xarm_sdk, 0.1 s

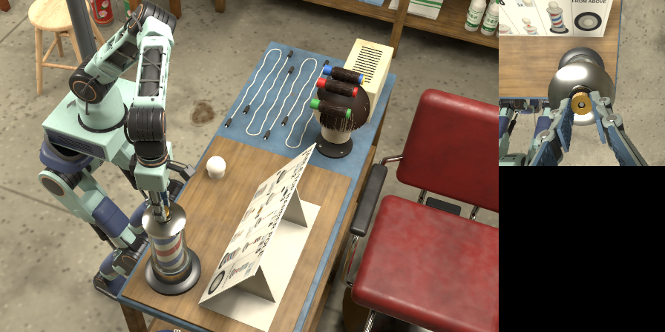R 421 -339 306, 0 0 -100, 27 -96 0, 25. Base. Camera 900 -1014 1446, -23 59 -77, 93 38 1
arm.set_servo_cartesian([421.1, -339.1, 306.3, 179.8, 0.1, 15.4])
arm.set_gripper_position(157)
base.move(0.0, 0.0, 0.0)

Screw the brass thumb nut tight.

arm.set_servo_cartesian([423.6, -339.3, 305.3, 179.8, 0.1, -4.1])
arm.set_gripper_position(145)
